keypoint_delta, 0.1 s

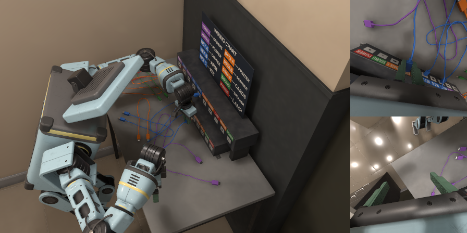R -67 1147 689, 0 100 1, -10 -1 99, 110. L 75 1259 1135, 11 99 7, -61 2 79, 15. Base. Camera 1388, 1 74 68, 100 -1 0

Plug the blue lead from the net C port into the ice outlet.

R500500500499500500499501500 L485474545509501487489501509 B500500500
